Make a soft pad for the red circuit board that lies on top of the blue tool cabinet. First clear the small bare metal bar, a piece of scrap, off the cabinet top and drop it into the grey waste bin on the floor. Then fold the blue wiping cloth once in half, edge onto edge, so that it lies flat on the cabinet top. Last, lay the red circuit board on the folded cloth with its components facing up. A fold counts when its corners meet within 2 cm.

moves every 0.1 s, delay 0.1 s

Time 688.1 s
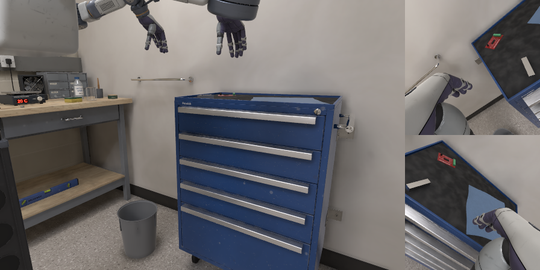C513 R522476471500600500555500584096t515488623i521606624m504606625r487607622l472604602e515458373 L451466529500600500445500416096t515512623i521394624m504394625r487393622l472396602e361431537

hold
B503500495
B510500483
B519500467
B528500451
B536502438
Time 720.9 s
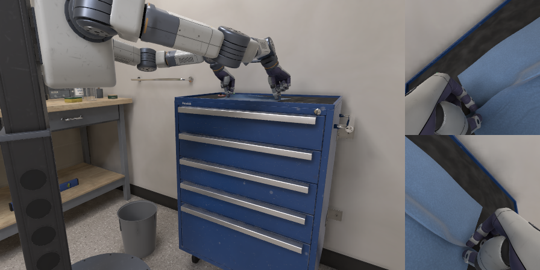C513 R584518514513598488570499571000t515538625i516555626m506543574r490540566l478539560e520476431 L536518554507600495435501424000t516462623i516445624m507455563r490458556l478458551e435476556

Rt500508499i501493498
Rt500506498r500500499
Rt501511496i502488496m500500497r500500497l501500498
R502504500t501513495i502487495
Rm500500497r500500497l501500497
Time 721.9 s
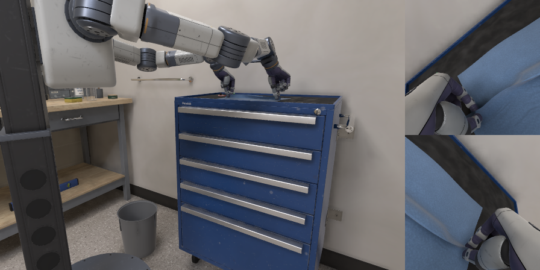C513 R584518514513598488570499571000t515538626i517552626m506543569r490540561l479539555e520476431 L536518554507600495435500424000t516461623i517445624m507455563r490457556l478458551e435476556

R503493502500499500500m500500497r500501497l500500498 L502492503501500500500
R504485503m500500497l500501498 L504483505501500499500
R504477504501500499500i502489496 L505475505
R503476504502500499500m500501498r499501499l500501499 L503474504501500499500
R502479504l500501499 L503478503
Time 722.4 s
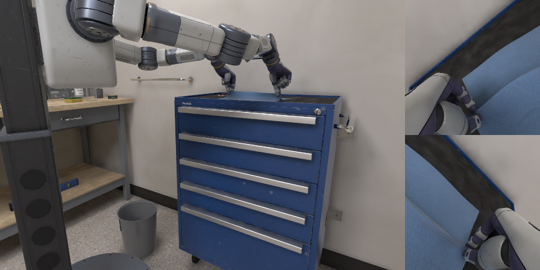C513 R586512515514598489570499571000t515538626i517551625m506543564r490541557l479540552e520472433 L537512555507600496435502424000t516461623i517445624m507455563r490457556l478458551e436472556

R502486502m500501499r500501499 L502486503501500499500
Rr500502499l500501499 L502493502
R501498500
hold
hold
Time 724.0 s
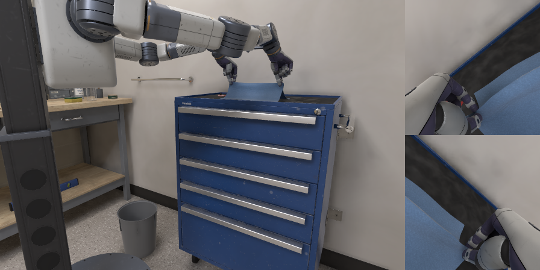C513 R588501518518598494570491571000t515538626i517551626m506545563r490543556l478542551e520469433 L540501559513599502435509424000t516461623i517445624m507455563r490457556l478458551e436469556

R512453518511500489500e500478503 L512452518511500491500e503478501
R511456516511500490500e501476499 L511456515511500491500e502483500
R503474504509500492500e508488485 L503474503510500492500e497491504
R493497490506500495500 L493496490507500495500
R486517479 L486516480i500504499
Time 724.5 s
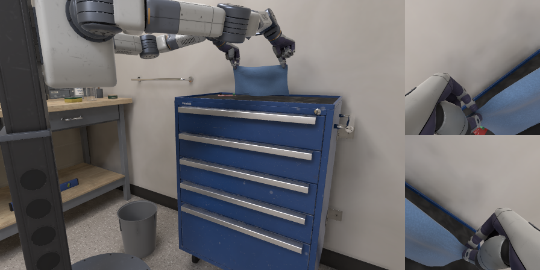C513 R592483525533594509567470568000t515538626i517551625m506545563r490543556l478542551e521460433 L544483564526595517438530428000t516461623i517445624m507455563r490457556l478458551e437461557

R483525476 L484525476500500500500
R483530476499500501500 L483530477
R482531477498500502500 L482530477498500501500
R482530477 L481531477t500496499
R482530477498500502500 L482530476498500502500
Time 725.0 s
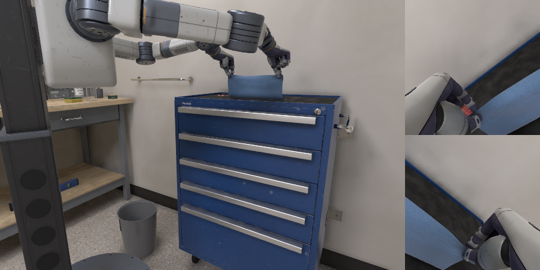C513 R584495514534594509567469568000t515538626i517551625m506545563r490543556l478542551e526468416 L536495554527595518438531428000t516461623i516446624m507455563r490457556l478458551e432468560

R483530476 L482530476498500502500e494513502
R483530476498500502500 L483529477498500502500
R483529477 L483529478498500501500
R483528479498500501500 L484528478498500501500
R486523482499500501500 L486523482
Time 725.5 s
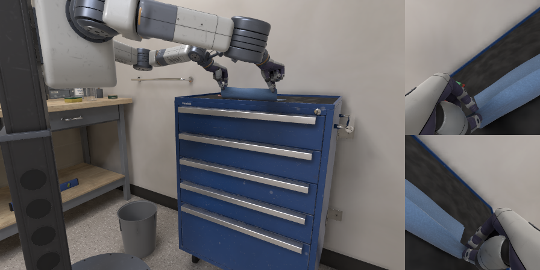C513 R575510503532595507567472569000t515538626i517551625m506545563r490543556l478542551e526476402 L527510543525596515438528427000t516461623i516445624m507455563r490457556l478458551e428475561

R490517487499500501500 L490517486499500501500
R495510492 L494510493
L498504497499500501500
hold
hold
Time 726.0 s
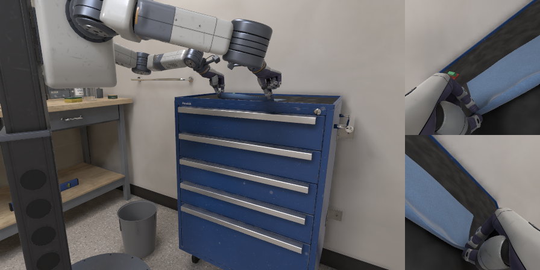C513 R571516498531595506567474569000t515538626i517551625m506545563r490543556l478542551e525479396 L523516538523596514437526427000t516461623i516445624m507455563r490457556l478458551e427480561

hold
hold
hold
L500499500
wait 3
R498499498499500502500 L499499498499500501500
R497498496497500503500t500509497i501495498m500500502r500499502l500499501 L497498495497500503500t499499500i500501500m500500502r500501502l500501501
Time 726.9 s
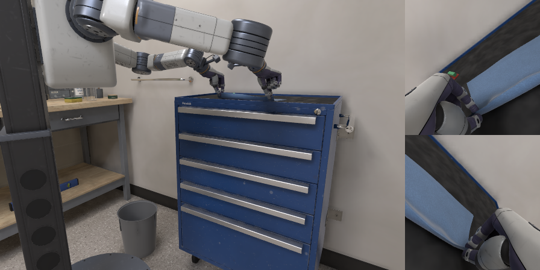C513 R572516498531595506567474569000t515538626i517551625m506545563r490543556l478542551e525479396 L523515538523596514437526427000t516461623i516445624m507455563r490457556l478458551e427480561

R496497494496500504500t500499499i499506500m500499507r500499504l501499503 L496498494496500503500t499506501i499494501m499501507r500501504l501502503
R496497494496500504500t500492499i498516501m500499507r500497507l501498507 L496498494496500504500t499510501i499490501m499501506r500502508l501502507
R496497494496500504500t500491499i498515500m500500506r500498508l501499505 L496498494496500503500i499490501m499501508r500501505l501501504
R496497495496500504500t500491499i499513498m500500506 L496497494496500504500m500500505e502495500
R496498494495500505500t500496500i500505499m500500502r500500502l500500502 L495498494495500504500m500501503r500500502l500500502e501494501
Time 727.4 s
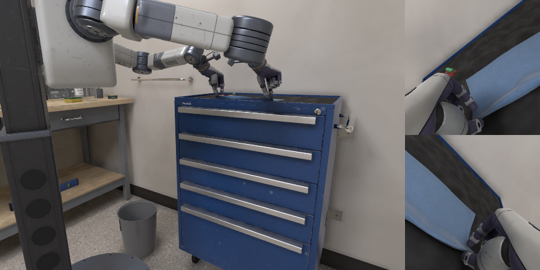C513 R569515496525597501569481570005t515532625i515561627m506544570r490540563l479540557e526477396 L521514535518598509436519425007t515469624i516437625m506457570r490459562l479460557e428479561

R497498494494500505500i500501500m500500502r500500501 L495498495494500505500m500500502
R497498493494500506500m500500501l500500502 L495499495493500505500r500500502
R497498493494500506500 L495499495493500506500m500499501r500500502l500500501
R497499493493500506500l500499501 L494499495493500506500l500500501
R497500493493500506500 L494500495493500506500r500501501
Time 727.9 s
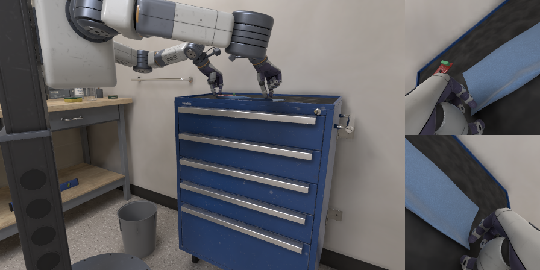C513 R567514492515598492570495571012t515528625i515566626m506544574r490540566l478540559e526473397 L518514532509600498435504424011t515471624i515435625m506457574r490459565l478461559e428477561

R497503495493500506500 L495503496494500505500
R497507496494500506500 L497508497494500504500
R498510498495500505500 L498511498495500504500
R499511498496500503500 L499511499496500503500
R500508499 L500506499498500502500
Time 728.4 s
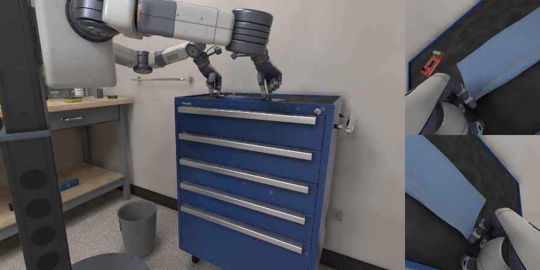C513 R566516490507598483570508571012t515528625i515566626m506544574r490540566l478539559e527472400 L516516530502599489435493424011t515471624i515435625m506456574r490460566l478461559e428479561

R500504499499500501500
L500500500
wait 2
Ri499499500
R500499500 L500499500
R500490500 L500494500
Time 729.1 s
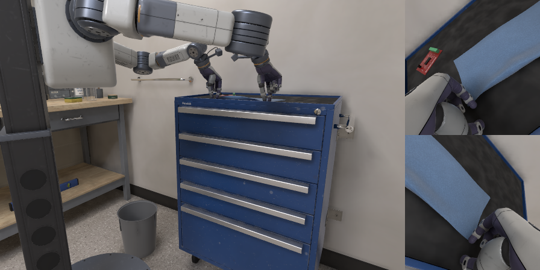C513 R565517489505598481570511571011t515528625i515565625m506544574r490540566l478539559e527473400 L516518530500599487435490424011t515471624i515435625m506456574r490460566l478461559e429479560

R501477499 L501486500
R504462495501501500500 L504479499500501500500
R507453488501503500500 L509476498500503500500
R514456476502505499500 L517482496500506501500
R521465465503506499500 L525490494500509502500
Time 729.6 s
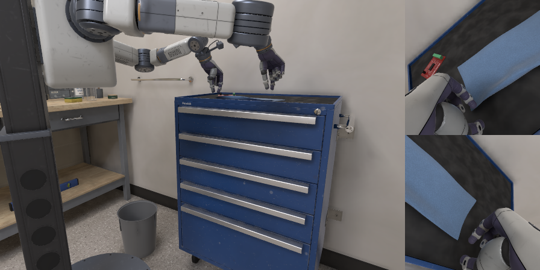C513 R567503486504598481571510569011t515528625i515565626m506544574r490540566l478539559e527467399 L518510530500599487434490426011t515471624i515435625m506456574r490460566l478461559e430476560

R526474458504507499500 L530498493501510502500
R528477456505508500500 L530503492501510501500e519493486
R527479456505508499500 L524509492501509501500
R526479457505508499500 L516514494500507500500
R523481461504507499500 L507518495500505500500
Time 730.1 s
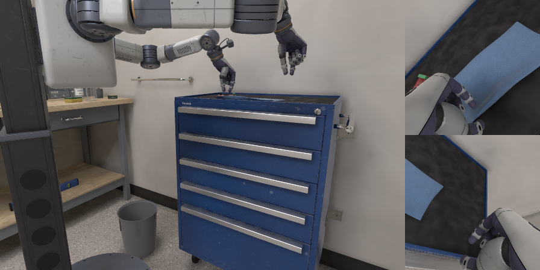C513 R578491466505599488579504561011t515528625i515565626m506544574r490540566l478539559e526463385 L530510526495599489423489437011t515471624i515435625m506456574r490460566l478461559e439473553

R520484467503506500500 L502518495
R515488476502504500500 L500514496500502499500
R511491483501503499500 L499512497
R507495491501502499500 L499507499500501500500
L500501500
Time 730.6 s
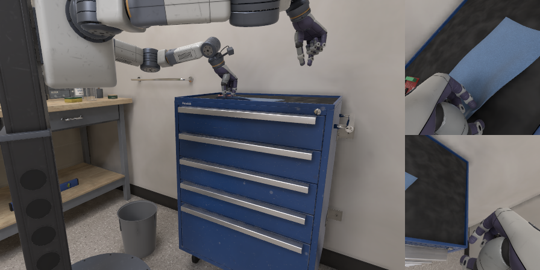C513 R586484453505600492584500554011t515528625i515565626m506544574r490540566l478539559e524461375 L531517524495599489420489440011t515471624i515435625m506456574r490460566l478461559e439477552

L503492499500502501500
R500501500 L508482497500504500500i499500500
L517477492500508500500
L525480485500511500500
L531489479500513500500
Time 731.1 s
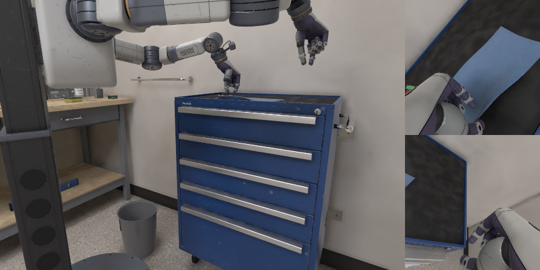C513 R586484453505600492584500554011t515528625i515565626m506544574r490540566l478539559e524461374 L535511522494599489416489446011t515471624i515435625m506456574r490460566l478461559e441474550

L532499477500513500500
L523512481500510500500
L513519486500508499500e508504489
L503521492e501508497
L500517496500503499500
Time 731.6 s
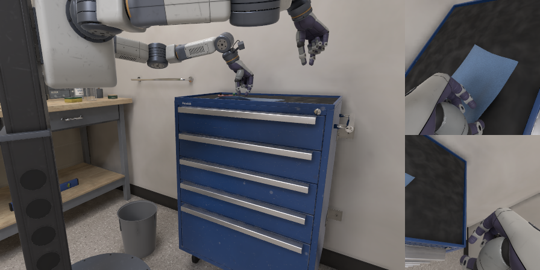C513 R586484453505600492584500554011t515528625i515565626m506544574r490540566l478539559e524460374 L546515512492599491408489462011t515471624i515435625m506456574r490460566l478461559e450473540

L499511498500501500500
hold
hold
hold
L500488500t500502500i500497500
L500473502
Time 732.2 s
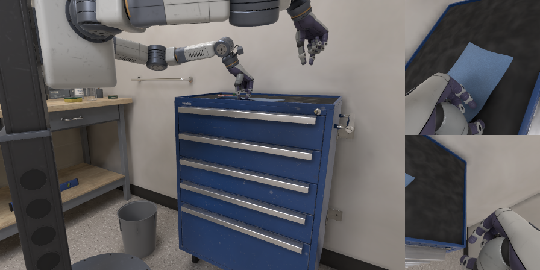C513 R586484453505600492584500554011t515528625i515565626m506544574r490540566l478539559e524461374 L545517512492599491408489463011t515471624i515435625m506456574r490460566l478461559e450475540

L500461513503503499500
L499461527507506499500
L499473544511510499500
L499487554513512499500
L499497560514513499500e485491519
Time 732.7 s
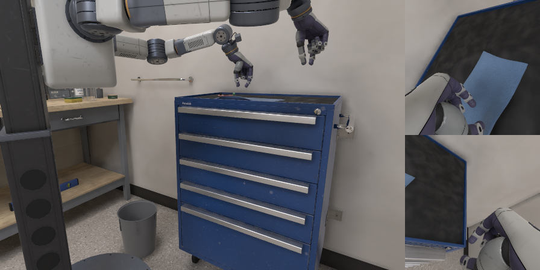C513 R586484452505600492584500554011t515528625i515565626m506544574r490540566l478539559e524461374 L545503521493600499405493469014t515473624i515432625m506456575r490460566l478461559e449467543

L499499560515513499500
L499499559515513499500
L498500559515513499500
L498499560515513498500
L498500560514513498500
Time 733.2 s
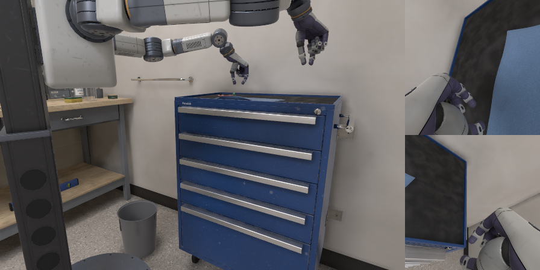C513 R586484452505600492584500554011t515528625i515565626m506544574r490540566l478539559e524461374 L546502553498596526400501492014t515473624i515432625m506456575r490460566l478461559e441465552

L498501559514513498500
L498503559513511499500
L499507553509508499500
L499511547505505499500
L500512536
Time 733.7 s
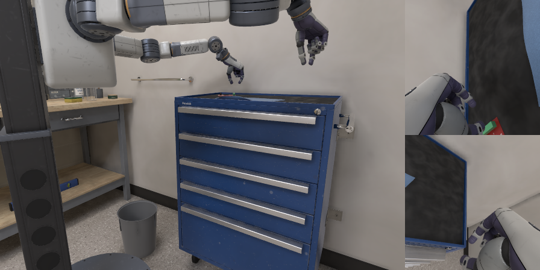C513 R586484453505600492584500554011t515528625i515565626m506544574r490540566l478539559e524461374 L547503581507590543401503509014t515473624i515432625m506456575r490460566l478461559e439466555

L500510525
L500506513501500500500
L500502504
hold
hold
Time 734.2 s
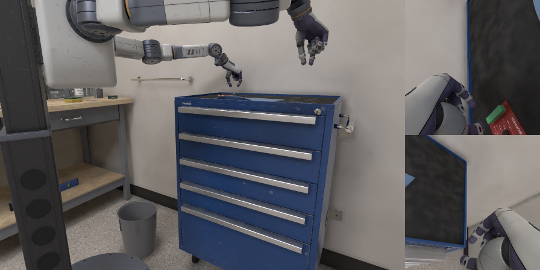C513 R586484453505600492584500554011t515528625i515565626m506544574r490540566l478539559e524461374 L547507590508589545401504511014t515473624i515432625m506456575r490460566l478461559e440467553

L501507501
L501516502
L501523501
L501523501
L501518501
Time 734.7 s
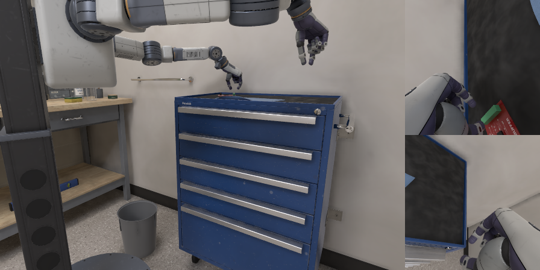C513 R586484453505600492584500554011t515528625i515565626m506544574r490540566l478539559e524461374 L547511591508589545401504511014t515473624i515432625m506456575r490460566l478461559e441469552

L500514500
L500507500
L500503500
hold
hold
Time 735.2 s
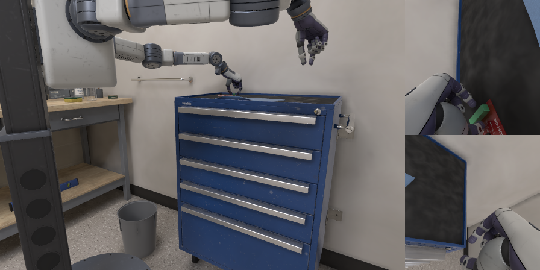C513 R586484453505600492584500554011t515528625i515565626m506544574r490540566l478539559e524461374 L547517591508589545401504511014t515473624i515432625m506456575r490460566l478461559e442472551

L499501500t500495500i500504500
L498502500
Li500504500e497498503
Lt500496500i500505500
Lt500497500
Lt500497500i500505500
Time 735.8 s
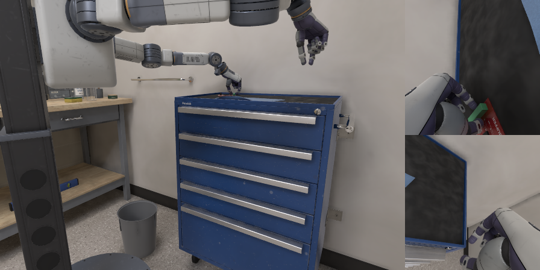C513 R586484453505600492584500554011t515528625i515565626m506544574r490540566l478539559e524460374 L547518591508589545401504511007t515468624i515437625m506456575r490460566l478461559e441471552

L500500500t501496500i501505500
Li501505500
Lt500498500i500499500
Lt501493498i501508497m500500499r500500499
Lt502485495i503516494m500500497r500500497l501500498
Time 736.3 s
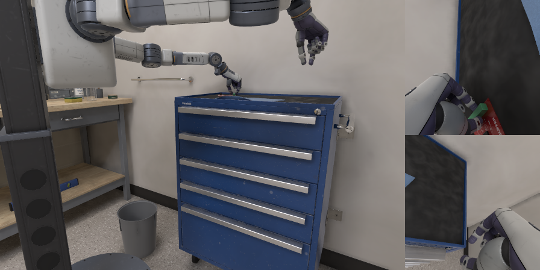C513 R586484453505600492584500554011t515528625i515565626m506544574r490540566l478539559e524461374 L547518591508589545401504511002t515465625i516441626m506456575r490460566l478461559e441471552

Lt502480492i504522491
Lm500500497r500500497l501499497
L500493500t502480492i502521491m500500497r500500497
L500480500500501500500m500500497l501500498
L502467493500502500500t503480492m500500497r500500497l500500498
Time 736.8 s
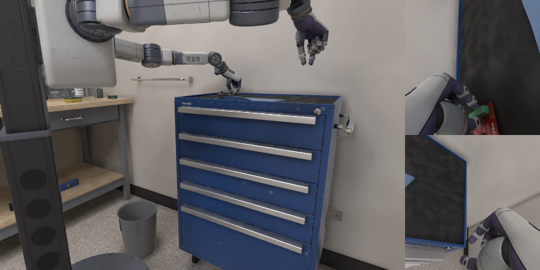C513 R586484453505600492584500554011t515528625i515565626m506544574r490540566l478539559e524461374 L547515591508589545401504511000t513463624i521444625m506456570r490460561l479460556e440470552

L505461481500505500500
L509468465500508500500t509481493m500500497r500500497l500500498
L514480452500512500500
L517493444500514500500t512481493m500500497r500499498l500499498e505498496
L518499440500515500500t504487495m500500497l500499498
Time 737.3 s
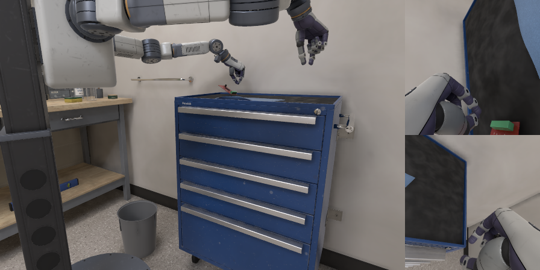C513 R586484452505600492584500554011t515528625i515565626m506544574r490540566l478539559e524460374 L550502577514589544403504523000t513457622i521451623m506456566r490460558l479460553e440466553

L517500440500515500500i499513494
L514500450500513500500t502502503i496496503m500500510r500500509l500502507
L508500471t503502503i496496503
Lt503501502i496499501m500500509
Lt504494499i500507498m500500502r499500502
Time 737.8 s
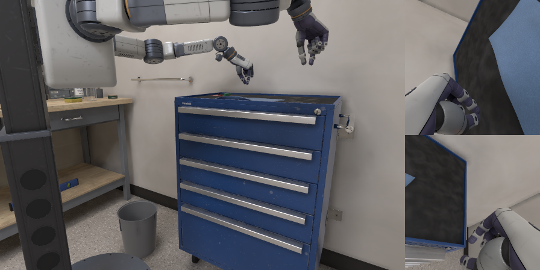C513 R586484452505600492584500554011t515528625i515565626m506544574r490540566l478539559e524460374 L556502554522589541409504541000t513459624i517447626m506457573r491460565l478461558e443467550

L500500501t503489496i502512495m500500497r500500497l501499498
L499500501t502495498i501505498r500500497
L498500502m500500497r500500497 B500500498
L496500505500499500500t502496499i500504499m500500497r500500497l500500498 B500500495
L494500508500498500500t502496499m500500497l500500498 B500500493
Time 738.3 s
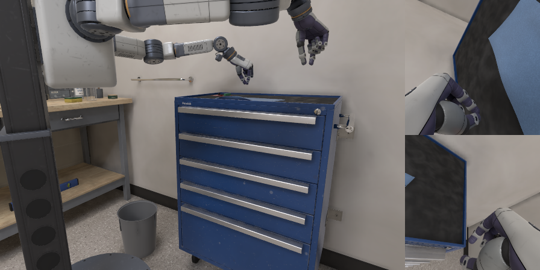C513 R586484451505600492585500553011t515528625i515565626m506544574r490540566l478539559e523460374 L556502554522589540409504541000t513459624i517448625m506456570r490460563l479460557e444467550

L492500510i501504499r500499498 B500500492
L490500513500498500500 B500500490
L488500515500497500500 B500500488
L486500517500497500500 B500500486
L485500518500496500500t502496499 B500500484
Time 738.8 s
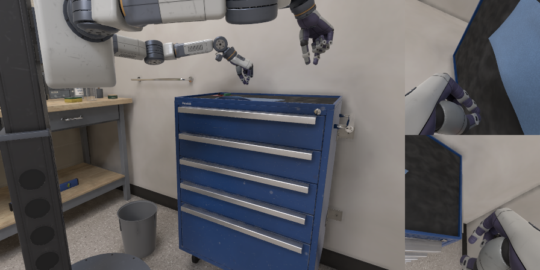C513 R587484444505600492587500550011t515528625i515565626m506544574r490540566l478539559e521460369 L556502555522589540409504541000t513459624i517448626m506456568r490459561l479460555e444468553

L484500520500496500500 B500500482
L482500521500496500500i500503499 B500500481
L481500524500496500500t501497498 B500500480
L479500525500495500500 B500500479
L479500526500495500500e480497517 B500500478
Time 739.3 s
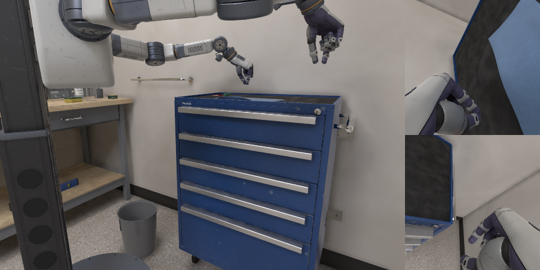C513 R587484430504600492590500544011t515528625i515565626m506544574r490540566l478539559e516460360 L556502554522589541409504541000t513459624i517448626m506456568r490459561l479460555e444469557

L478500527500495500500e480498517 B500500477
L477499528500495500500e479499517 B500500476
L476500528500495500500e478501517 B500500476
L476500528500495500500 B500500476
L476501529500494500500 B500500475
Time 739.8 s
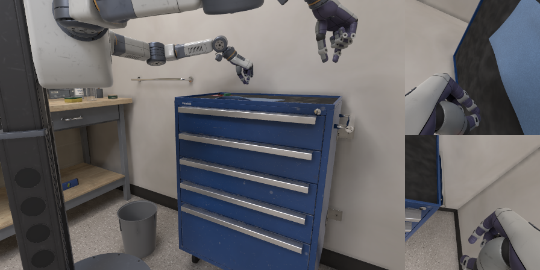C513 R585484414503600492593500536011t515528625i515565626m506544574r490540566l478539559e509461350 L556502554522589541409504541000t513459623i517448626m506456568r490459561l479460555e445469562

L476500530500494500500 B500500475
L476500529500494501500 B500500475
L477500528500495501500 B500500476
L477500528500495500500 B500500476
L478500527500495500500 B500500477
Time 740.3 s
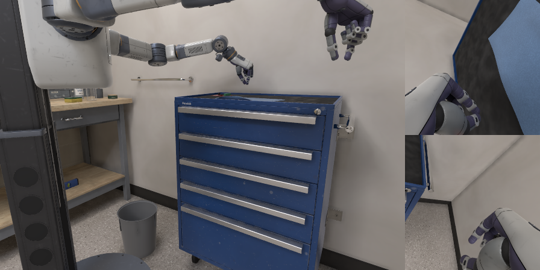C513 R583484398503600491596500528011t515528625i515565626m506544574r490540566l478539559e502461342 L556502554522589541409503541000t513459623i517448626m506456568r490459561l479460555e446469564

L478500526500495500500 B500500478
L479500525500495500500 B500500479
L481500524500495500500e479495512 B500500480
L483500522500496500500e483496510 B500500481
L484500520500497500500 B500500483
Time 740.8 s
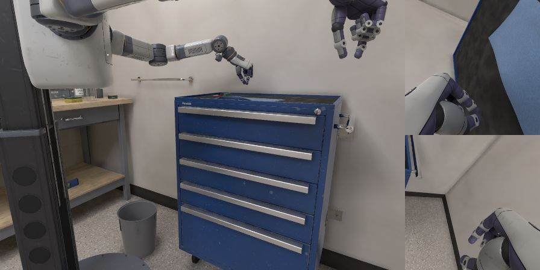C513 R579484384502600491598500520011t515528625i515565626m506544574r490540566l478539559e494461334 L556502555522589541409504541000t513459623i517448626m506456568r490459561l479460555e446469567

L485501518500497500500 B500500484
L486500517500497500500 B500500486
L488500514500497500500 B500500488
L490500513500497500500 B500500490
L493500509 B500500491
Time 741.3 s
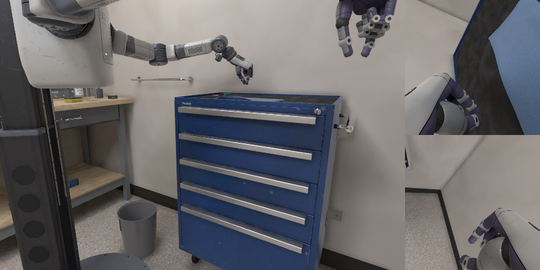C513 R576484374501600491599500515011t515528625i515565626m506544574r490540566l478539559e487460328 L556502555522589541409504541000t513459623i517448626m506456568r490459561l479460555e446469569

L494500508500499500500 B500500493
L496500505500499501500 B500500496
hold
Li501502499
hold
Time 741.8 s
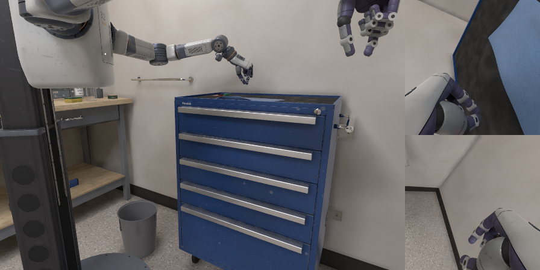C513 R575484371501600491599500513011t515528625i515565626m506544574r490540566l478539559e486460327 L556502555521589541409503541000t513459623i517448626m506456568r490459561l479460555e446468569

L500500500
hold
hold
L495501508497502502500t501498499
L490502516494505504500t502503500i500497500m500500502r500500501l500500501
L484503527491508507500t501511501i499488501m500500504r500500502l500501502
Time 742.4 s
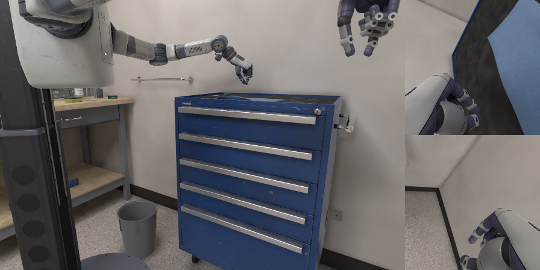C513 R575484371501600491599500513011t515528625i515565626m506544574r490540566l478539559e486460327 L554503558520591537410502543000t514460623i518448625m506456568r490459561l479460555e445468570

L481503531489510508500t501516501i498483501m500500506r499499503l500501504
L479503535487511509500r499500503
L478503535487512509500t500507500i498493500r500500502
L479503535487512509500
L480503534488511509500r500501501
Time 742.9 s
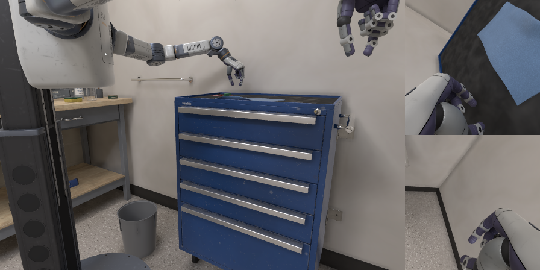C513 R575484371501600491599500513011t515528625i515565626m506544574r490540566l478539559e486460327 L545505573511598516419499558016t515475624i515431626m506456574r490459565l478461559e442468571

L482503530489510508500
L484503526490509507500t500499500r500501501
L488502520492507506500
L491502514495505505500
L495501507
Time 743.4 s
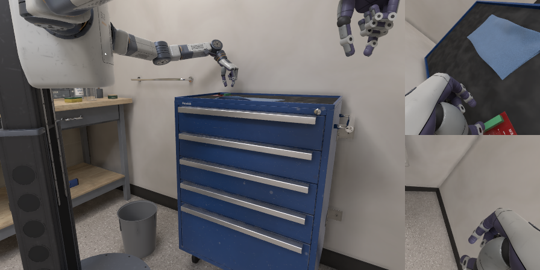C513 R575484372501600491599500513011t515528625i515565626m506544574r490540566l478539559e486460327 L538506584501600501427500568015t515474624i515431626m506456574r490460566l478461559e449467568

hold
L499500501500500500500
hold
hold
hold
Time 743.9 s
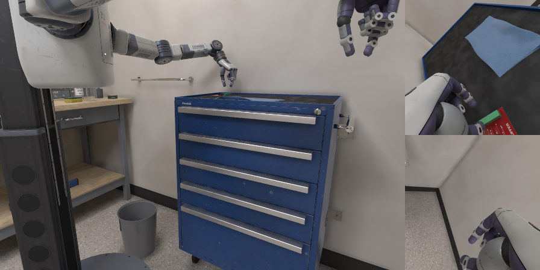C513 R575484372501600491599500513011t515528625i515565626m506544574r490540566l478539559e486460327 L537506585500600500428500569015t515474624i515431626m506456574r490460566l478461559e452466566

L501508499
L501517498501501500500
L501524498
L501525499500501500500
L501520500
L500515500
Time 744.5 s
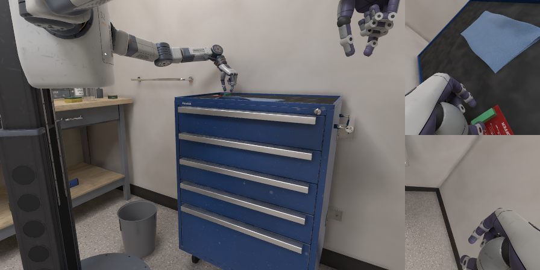C513 R575484372501600491599500513011t515528625i515565626m506544574r490540566l478539559e486460327 L538513584500600500429500570015t515474624i515431626m506456574r490460566l478461559e452469566

L500508500
hold
hold
hold
Lt500496500i500507499
hold
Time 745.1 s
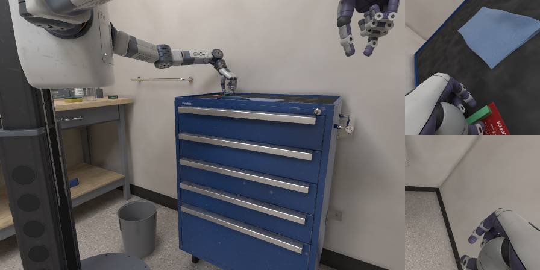C513 R575484371501600491599500513011t515528625i515565626m506544574r490540566l478539559e486460327 L538517584500600500429500570014t515473624i515433626m506456574r490460566l478461559e452471565

Li500506500
Lt500497500i500504500
Lt500497500i500504500
Lt500497500i501505500
Lt500496500i501504500
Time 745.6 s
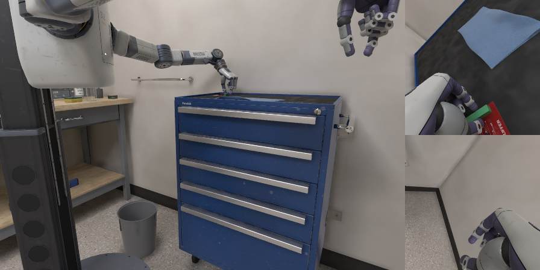C513 R575484371501600491599500513011t515528625i515565626m506544574r490540566l478539559e486460327 L538517584500600500429500570005t515469624i516440626m506456574r490460566l478461559e452471565

Lt500496500i501504500
Lt501500500i500502500
Lt501493498i501509497m500500499r500500499
Lt502485495i503517493m500500497r500500497l501499498
Lt502479492i504521490
Lm500500497r500500497l501499497
